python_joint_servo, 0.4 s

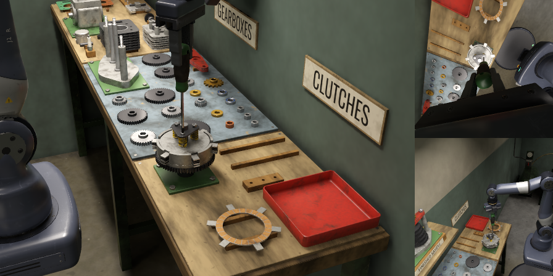R joints -12 13 85 0 82 62, 430 76 306, -1 -1 -100, -77 -63 1, 31. Torso joints 478. Base. Camera 83 -880 715, 33 79 -51, 92 -39 0
arm.servo_j([-0.203, 0.223, 1.490, -0.004, 1.436, 1.089])
arm.gripper.move(0.031)
torso.move(0.478)
base.move(0.000, 0.000, 0.000)

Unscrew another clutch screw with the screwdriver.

arm.servo_j([-0.203, 0.232, 1.485, -0.006, 1.432, 0.121])
arm.gripper.move(0.021)
